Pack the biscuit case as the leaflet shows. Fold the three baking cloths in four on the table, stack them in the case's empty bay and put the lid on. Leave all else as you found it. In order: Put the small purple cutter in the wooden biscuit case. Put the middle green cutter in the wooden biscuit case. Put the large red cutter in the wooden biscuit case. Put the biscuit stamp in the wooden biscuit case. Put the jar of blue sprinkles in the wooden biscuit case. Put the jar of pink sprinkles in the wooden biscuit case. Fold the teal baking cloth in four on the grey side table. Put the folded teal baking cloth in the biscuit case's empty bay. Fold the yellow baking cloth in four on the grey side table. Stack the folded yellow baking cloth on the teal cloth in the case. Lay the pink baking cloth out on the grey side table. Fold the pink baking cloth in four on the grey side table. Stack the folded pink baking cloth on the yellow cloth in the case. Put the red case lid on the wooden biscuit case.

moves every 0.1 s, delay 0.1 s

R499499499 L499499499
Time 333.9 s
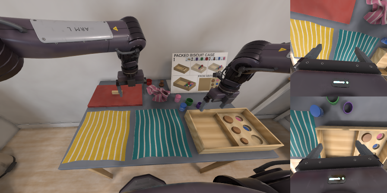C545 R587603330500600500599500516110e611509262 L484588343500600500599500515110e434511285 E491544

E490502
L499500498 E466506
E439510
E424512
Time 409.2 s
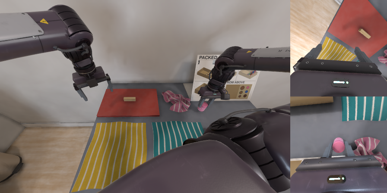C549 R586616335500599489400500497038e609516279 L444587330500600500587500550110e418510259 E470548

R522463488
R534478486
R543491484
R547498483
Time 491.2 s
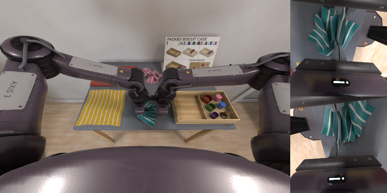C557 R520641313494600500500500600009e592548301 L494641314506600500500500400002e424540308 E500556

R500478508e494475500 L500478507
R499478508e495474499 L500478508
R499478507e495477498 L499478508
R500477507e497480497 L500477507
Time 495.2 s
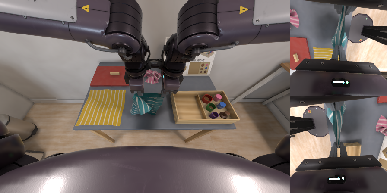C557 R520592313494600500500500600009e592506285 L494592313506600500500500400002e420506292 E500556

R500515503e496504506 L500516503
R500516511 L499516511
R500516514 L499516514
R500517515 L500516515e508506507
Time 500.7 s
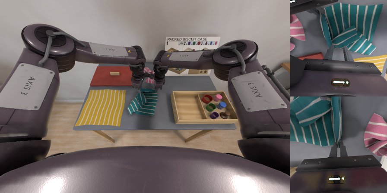C557 R520651364494600500500500600009e564545310 L490640355504600499466500406032e439536309 E500556

L494497483500516500500e494489497
L496497484500516501500e494498499
L497498485500516501500e494502500
L500500486500516500500e498500500
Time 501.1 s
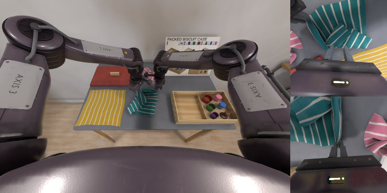C557 R520651364494600500500500600009e564545310 L488639348503600498444500417032e435532308 E500556

L501500489501516500500e502499500
L503500490501516501500e505498500
L505501491501516501500e508497500
L506502492501516501500
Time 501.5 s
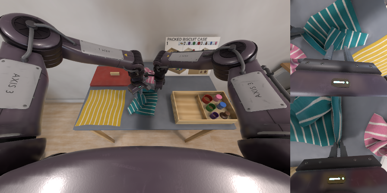C557 R520651364494600500500500600009e564545310 L489640344502600499426500433032e434531307 E500556

L507502492501516500500
L507502492501516500500
L507502492501516501500e509504502
L507502493500515501500e505506502
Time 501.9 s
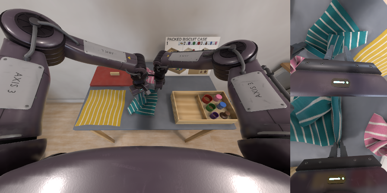C557 R520651364494600500500500600009e564545310 L492641341501600500411501454032e437529307 E500556

L506502494500513500500e505506502
L504501496501509500500
L502500497501505500500
hold
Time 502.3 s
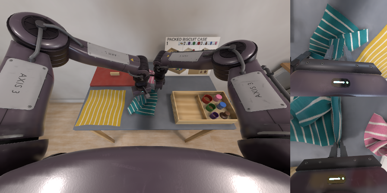C557 R520651364494600500500500600009e564545310 L494642339500600500405500470032e439530308 E500556

L500499499
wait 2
L500502499
L500505499500501500500
L500511500500502500500
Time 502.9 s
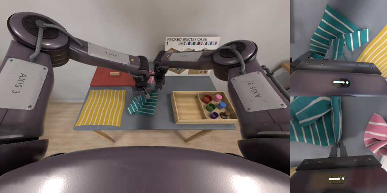C557 R520651364494600500500500600009e564545310 L494642339500600501405500470032e439531308 E500556

L500515500500503500500
L500517500500503500500e506518504
L501517501500503500500e502521504
L501517500500503500500
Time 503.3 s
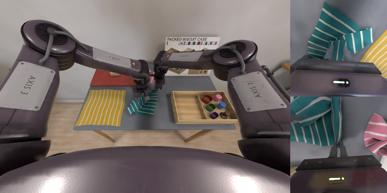C557 R520651364494600500500500600009e564545310 L494648340500600500403500474032e441535309 E500556

L500515500500502500500
L500510500
L500506499
L499504498
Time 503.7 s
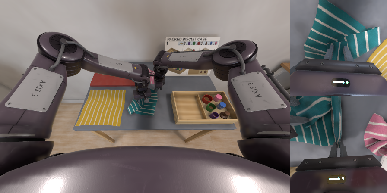C557 R520651364494600500500500600009e564545310 L495655340500600500403500477032e442541310 E500556

L499503499e499509501
L500502499e498511501
L500502499e497509501
hold
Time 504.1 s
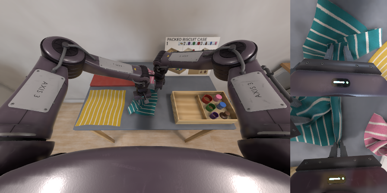C557 R520651364494600500500500600009e564545310 L495657340500600500403500477032e441543310 E500556

hold
hold
L499502499500500500495
hold
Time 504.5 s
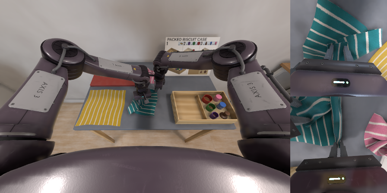C557 R520651364494600500500500600009e564545310 L495657340500600500403500477032e440544310 E500556

hold
hold
L500501498500500500496
hold
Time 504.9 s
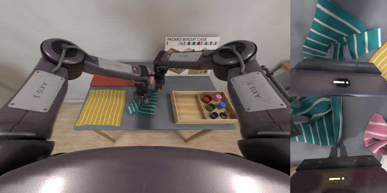C557 R520651364494600500500500600009e564545310 L495657340500600500403500477024e440544310 E500556

L499501498500500501497
hold
hold
L499502498500500500497
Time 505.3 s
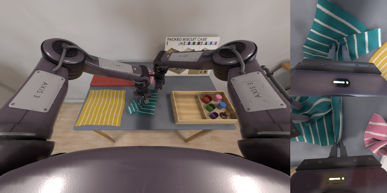C557 R520651364494600500500500600009e564545310 L495657340500600500403500477021e441544310 E500556

hold
hold
L499501498500500500496
hold
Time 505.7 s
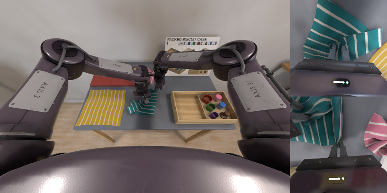C557 R520651364494600500500500600009e564545310 L495657340500600500403500477015e440544310 E500556

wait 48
L500502499500501500495
hold
L499501498
hold
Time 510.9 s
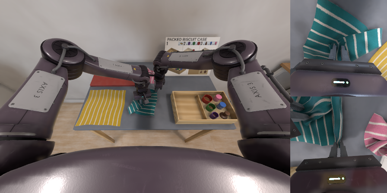C557 R520651364494600500500500600009e564545310 L495657340500600501403500477015e440544311 E500556

hold
hold
L500501498500500500497
hold
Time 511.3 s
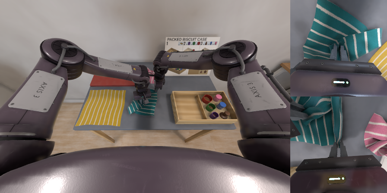C557 R520651364494600500500500600009e564545310 L495657340500600501403500477009e440544310 E500556

L499502498500500500497
hold
L499501498
L499501498500500501504
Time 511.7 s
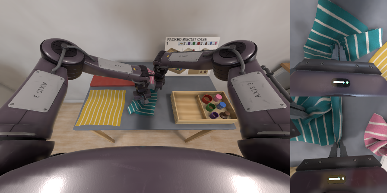C557 R520651364494600500500500600009e564545310 L495657340501600501403501477002e440544310 E500556

hold
hold
hold
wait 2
R500498498 L499500498499501500500
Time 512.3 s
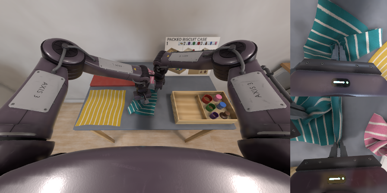C557 R520651364494600500500500600009e564545310 L495657340500600501403500477002e441544310 E500556

R500496497 L498497498499502500500
R501493495 L497493498500504500500
R502490494 L496488497501506500500
R502488493 L495484497500508500500
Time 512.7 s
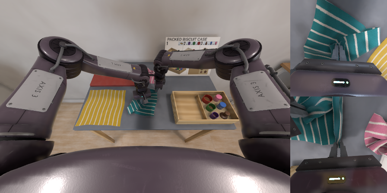C557 R521649363494600500500500600009e565544310 L494655340500600500402500482002e440543310 E500556

R502487492 L495482497500509500500
R503486491 L495482497500509500500
R502486491 L495483496500509500500
R503487490 L494483496500509500500
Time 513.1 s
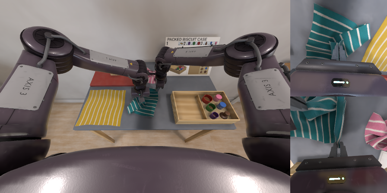C557 R522643360494600500500500600009e570540309 L492647339500600500400500495002e437537309 E500556

R503486490 L494483496500509500500
R503485489500500499500 L494483495500512500500
R503485488 L493483494499515500500
R504484487 L493482493499517500500
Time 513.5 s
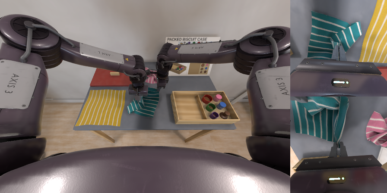C557 R523637356495600500500500600009e574536307 L489640337500600501401500512002e433531307 E500556

R504483486500499499500 L493482493500517500500e496483494
R505483485 L493483492500516500500e495483493
R505483484 L492483492500517500500
R505483484499500499500 L492482492500517500500
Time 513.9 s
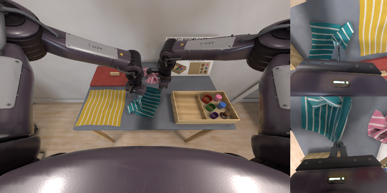C557 R525630350496600501499499600009e579531305 L486632334500600500407500537002e430523305 E500556

R504482485e506488494 L492482492500517500500
R504483485500500499500 L492482492500517500500
R505483485 L492482492500516500500
R504483485500500499500 L492482492500516500500
